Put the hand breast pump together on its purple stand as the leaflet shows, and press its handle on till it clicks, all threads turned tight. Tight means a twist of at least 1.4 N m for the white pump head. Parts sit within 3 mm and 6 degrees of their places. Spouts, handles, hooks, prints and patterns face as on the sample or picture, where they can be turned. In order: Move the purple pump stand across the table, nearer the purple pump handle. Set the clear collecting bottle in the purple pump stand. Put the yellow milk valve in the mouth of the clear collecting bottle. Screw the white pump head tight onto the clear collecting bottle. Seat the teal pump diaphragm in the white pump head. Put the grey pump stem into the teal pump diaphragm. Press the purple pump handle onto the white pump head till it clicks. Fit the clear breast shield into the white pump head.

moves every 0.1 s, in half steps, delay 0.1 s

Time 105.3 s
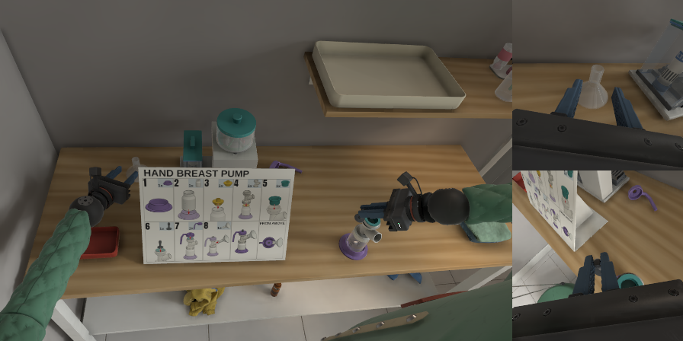C550 R603695384435569533547502588011e741585341 L426734433526529592596500473046e416676262

R579510498501502498500
R557508497502502499500
R536504495
R518502494
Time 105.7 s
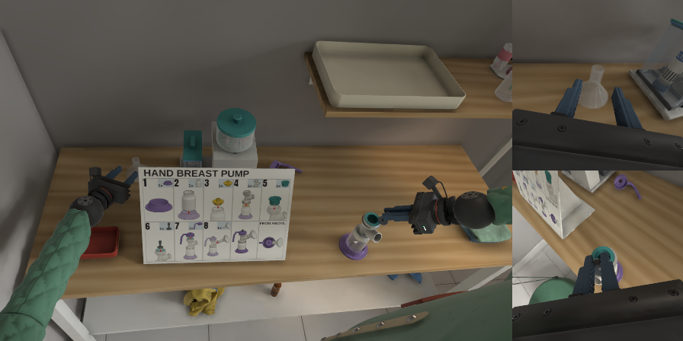C550 R617698385437569534548501588011e742574340 L426734433526529592596500473046e416676262

R508498494
hold
hold
R491498502
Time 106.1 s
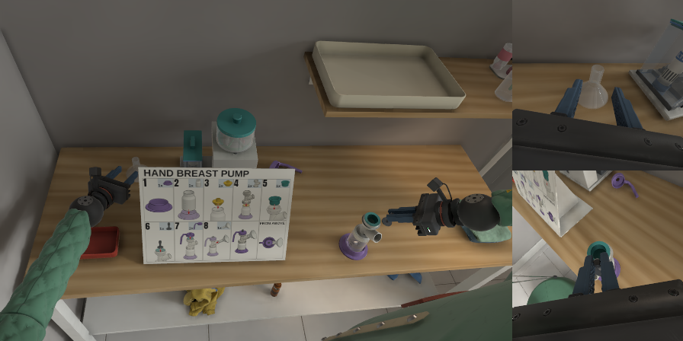C550 R619698384437569534548501588011e742573340 L426734433526529592596500473046e416676262

R479500509
R470504513501500498500
R465510513
R471516509
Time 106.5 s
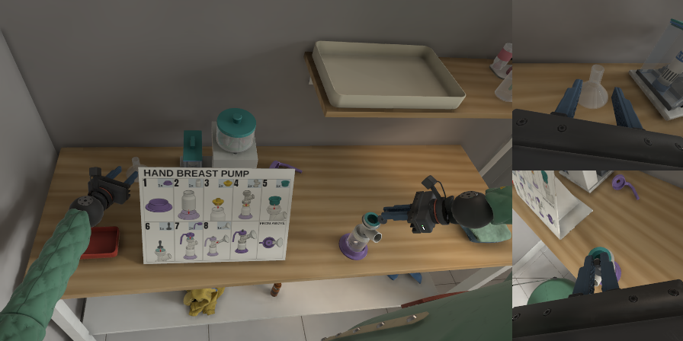C550 R614699387437570534548501588011e741581341 L426734433526529592596500473046e416676262

R482522504
R494524498
R501526496
R503526497
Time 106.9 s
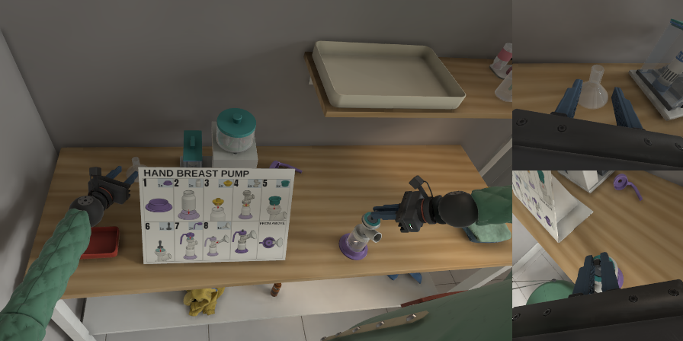C550 R610703389437570534548501588011e741589341 L426734433526529592596500473046e416676262

R501524496
R501518496
R503514495
hold
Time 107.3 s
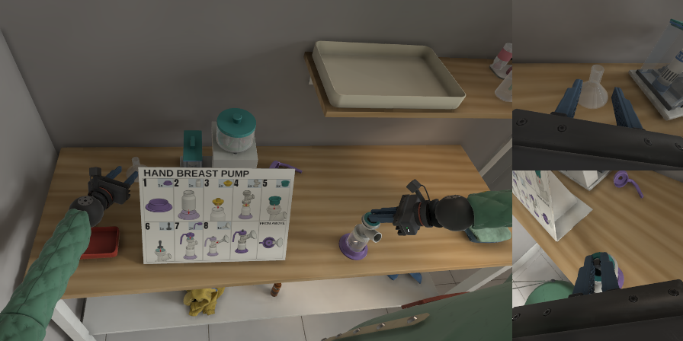C550 R610706389437569535548500588011e741591341 L426734433526529592596500473046e417676263

R503514497
hold
hold
R501506496
R501498496499500498525
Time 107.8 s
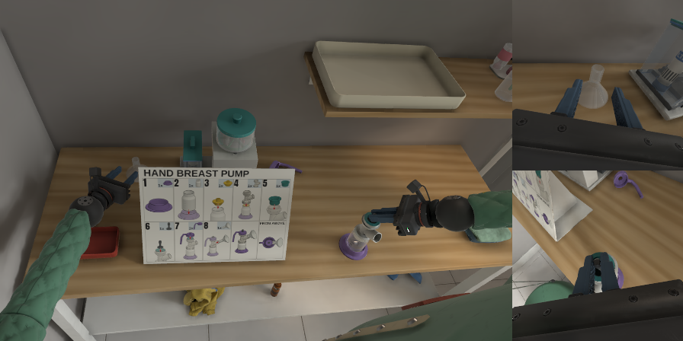C550 R610706389436569535548500588011e741591341 L426734433526529592596500473046e417676263

R501496496
hold
hold
R504494493
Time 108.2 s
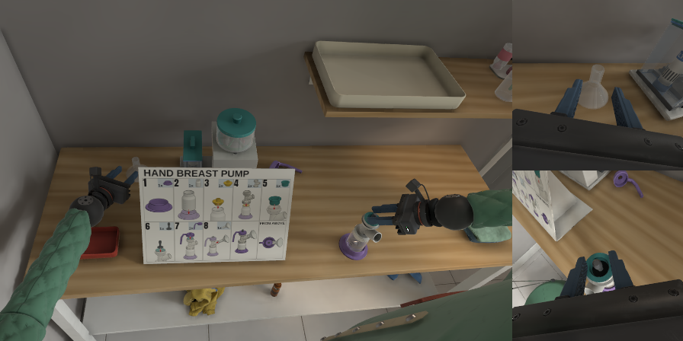C550 R610706389437570534548501588036e741591341 L426734433526529592596500473046e416676262

R509486490
R516478488
R520468489502502501500
R521460491502506499536
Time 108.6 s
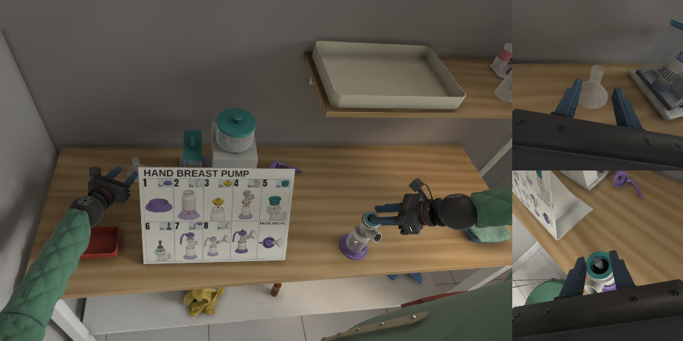C550 R612703388437570534548500588036e741584341 L426734433526529592596500473046e416676262

R511466505505512497500
R494478523507516496500
R469500546510522492500
R450518563511526490500
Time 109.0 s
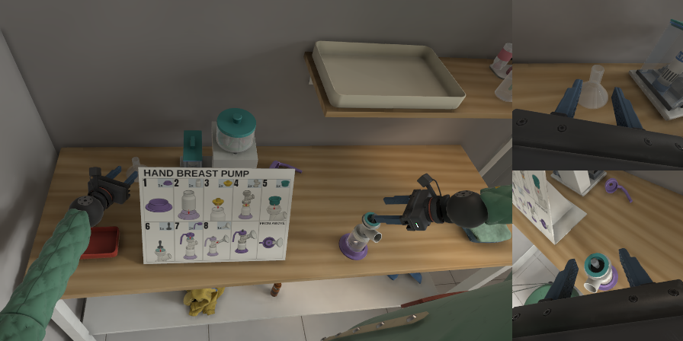C550 R611698393444570545558494581072e741586341 L426734433526529592596500473046e416676262

R440530571507526489500
R435532574503524490500
R431534571499520489500e441664517
R430534568497516487500
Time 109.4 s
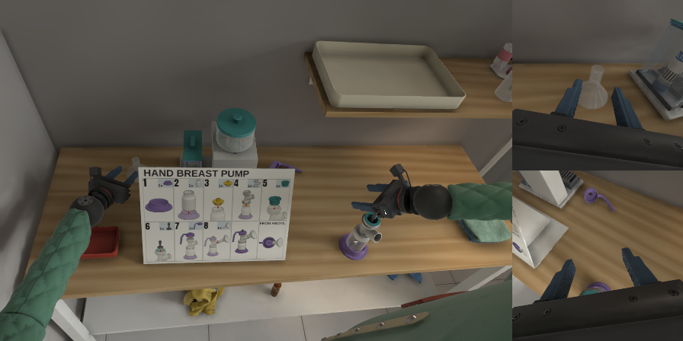C550 R600704407456572554569489571072e733618343 L426734433526529592596500473046e416676263

R428532568493514486500
R430532568492510485500
R430532568492506485500
R432534567492502483500
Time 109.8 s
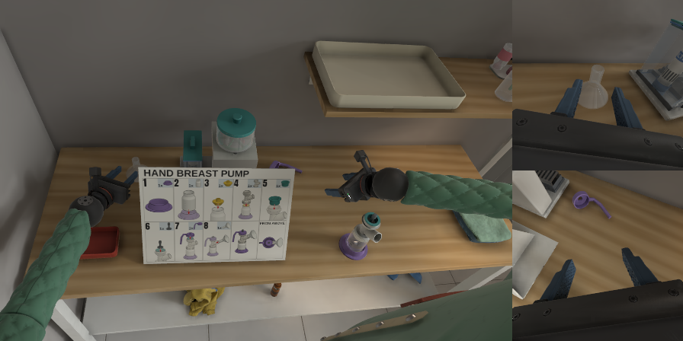C550 R584713423470579553574484566072e716642352 L426734433526529592596500473046e416676262

R432532567492500483500
R433532565493498481500
R431532562491494481500e391556560
R430532562489490478500e386548561
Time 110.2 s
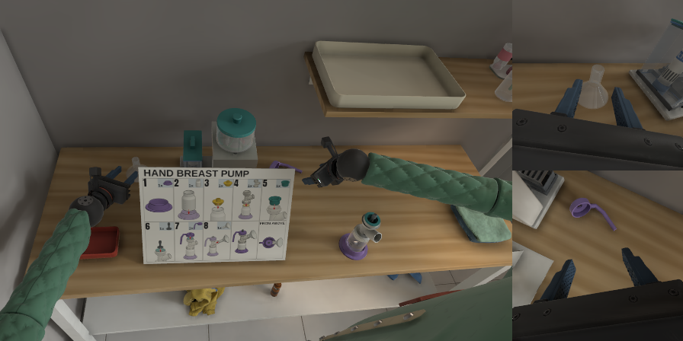C550 R571720436479585548571479568072e696654364 L426734433526529592596500473046e416676262

R428534559485486477500
R426534559484482475500
R435530549483482477500
R442524538485482479500e398496564
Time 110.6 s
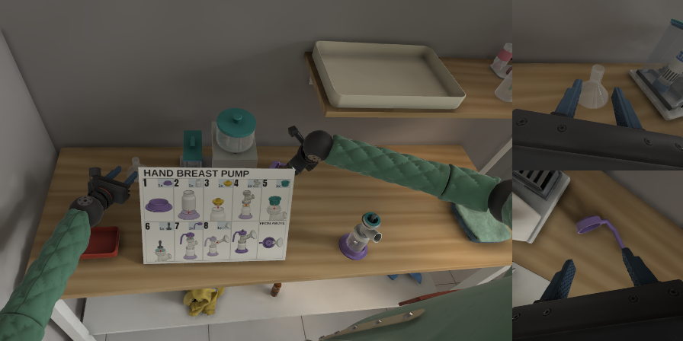C550 R556728449489592537559476577072e674659377 L426734433526529592596500473046e416676262

R460516526488484484500e424478558
R477508517492490492500e448480540
R490502508497494497500
hold
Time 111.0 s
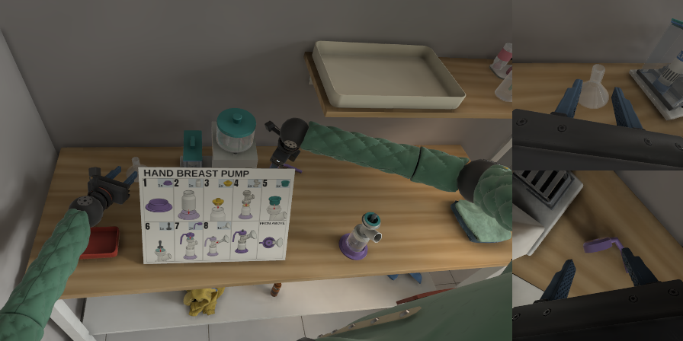C550 R548732455495596528549478584072e664655385 L426734433526529592596500473046e416676262

R503498497500500500500
hold
R500500500
R499508502e483500508
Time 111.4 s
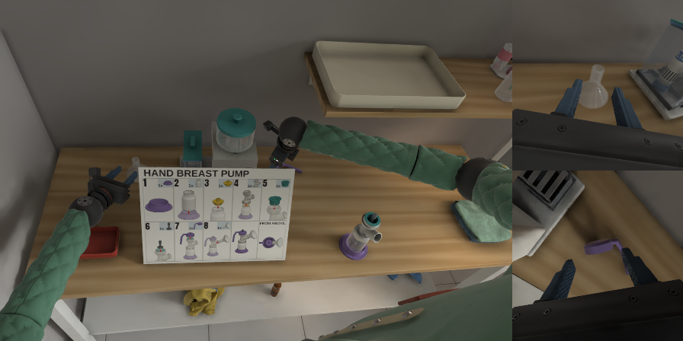C550 R548732455495596528548478585072e664655385 L426734433526529592596500473046e416676262

R498520506e480494513
R499538510e474494518
R498550514e466504512
R500552515500502500500
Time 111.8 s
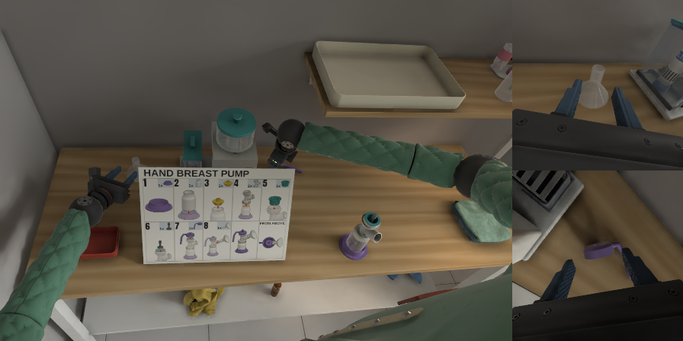C550 R548738457495596528549478585072e661654388 L426734433526529592596500473046e416676262

R499542512
R500526506
R501514502
hold
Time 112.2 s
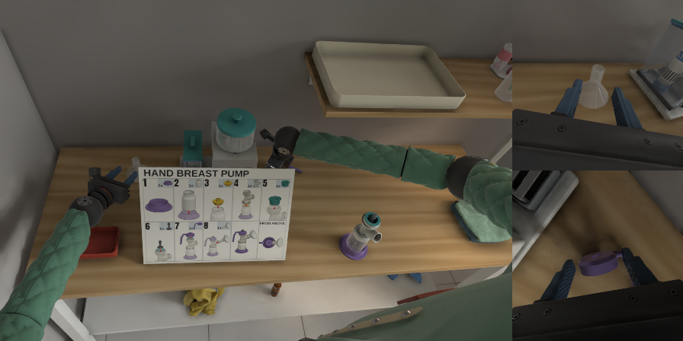C550 R547746459495596528549478584072e658657387 L426734433526529592596500473046e416676262

hold
R501498498500500500460
R501498498500500500460
R501498498500500500460
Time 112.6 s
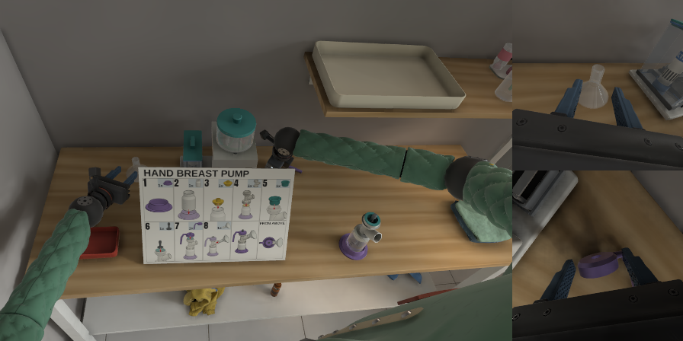C550 R547747459495596528549478584061e658657387 L426734433526529592596500473046e416676262

R501496498502500501460
R501496498502500501490
R502496499500500500490
R502498499500500500490
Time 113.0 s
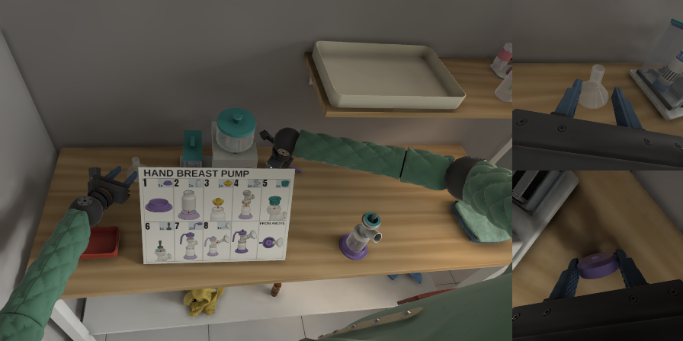C550 R547747459495596529549477584055e658657387 L426734433526529592596500473046e416676262

hold
hold
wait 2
R501488498
R501476498
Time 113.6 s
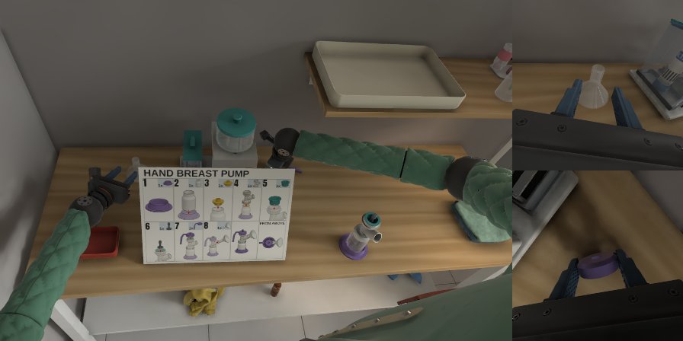C550 R547747459495596529549477584055e658657387 L426734433526529592596500473046e416676262

R503460495501498504500
R507452488502498509500
R517448476506496518500
R525444461511494530500
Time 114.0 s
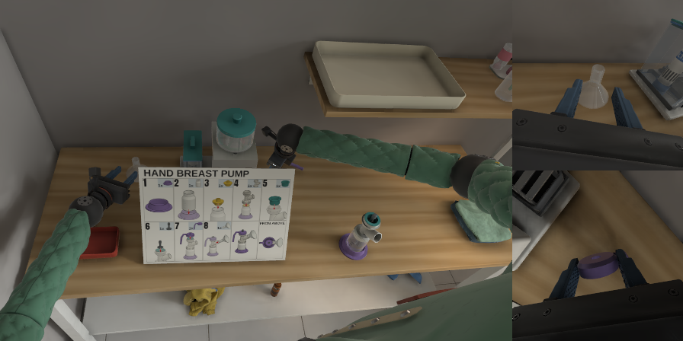C550 R548739458491595530549478584055e666653386 L426734433526529592596500473046e416676262

R536448443514492541500e611464466
R543450431515490552500e627458451
R549446424515488558500e631456438
R548442422514488556500e619448441
